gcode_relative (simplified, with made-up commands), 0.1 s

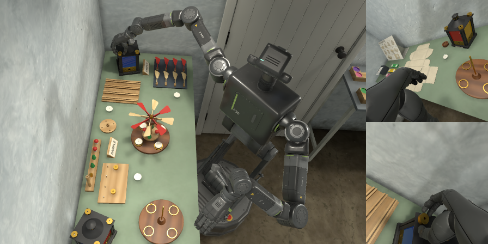R 158 -827 179, 0 0 -100, 67 -74 0, 27, tips 15 26 124, 24 68 125, 6 68 125, -10 40 61, -21 39 56. L 483 203 287, 0 0 -100, -100 0 0, 96, tips 15 12 123, 21 -106 124, 4 -106 125, -13 -107 122, -28 -104 102. Base. Camera 939 374 1521, -45 -37 -81, -74 67 10

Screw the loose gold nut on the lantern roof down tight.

T1 G91 G1 X0.5 Y-0.6 Z-0.3 A0.1 B0.0 C8.1 S19.7
T1 M100 (thumb) 0.0 2.6 0.0
T1 M100 (index) 0.0 -2.9 0.0
T1 M100 (middle) 0.0 -2.8 0.0
T2 G91 G1 X-0.4 Y0.1 Z0.2
